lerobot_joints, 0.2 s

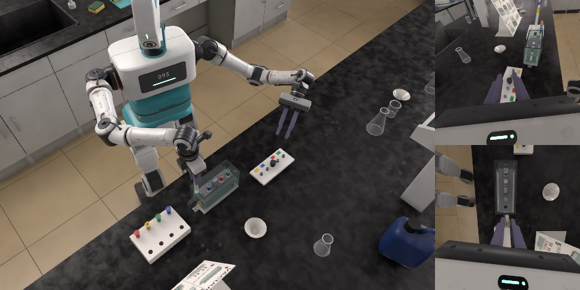R joints 96 11 -74 56 -90 104 -50, 569 -66 236, -1 10 -100, 99 11 0, 15. L joints 20 47 18 93 -89 93 -49, 509 370 187, 48 -66 -57, -81 -59 0, 28. Torso joints 360. Base. Camera 1233 -341 1357, -54 30 -79, 47 88 1
{"right_j1.pos": 96.2, "right_j2.pos": 10.9, "right_j3.pos": -73.9, "right_j4.pos": 56.1, "right_j5.pos": -90.1, "right_j6.pos": 104.0, "right_j7.pos": -49.7, "right_grip.pos": 12, "left_j1.pos": 19.9, "left_j2.pos": 47.4, "left_j3.pos": 18.1, "left_j4.pos": 92.6, "left_j5.pos": -89.0, "left_j6.pos": 93.1, "left_j7.pos": -49.2, "left_grip.pos": 22, "t1.pos": 359.9, "forward.pos": 0.0, "left.pos": 0.0, "turn_left.pos": 0.0}

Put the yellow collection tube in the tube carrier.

{"right_j1.pos": 94.6, "right_j2.pos": 9.4, "right_j3.pos": -74.3, "right_j4.pos": 58.6, "right_j5.pos": -90.2, "right_j6.pos": 102.5, "right_j7.pos": -48.4, "right_grip.pos": 0, "left_j1.pos": 19.9, "left_j2.pos": 47.4, "left_j3.pos": 18.0, "left_j4.pos": 92.7, "left_j5.pos": -89.1, "left_j6.pos": 93.0, "left_j7.pos": -49.1, "left_grip.pos": 22, "t1.pos": 359.9, "forward.pos": 0.0, "left.pos": 0.0, "turn_left.pos": 0.0}
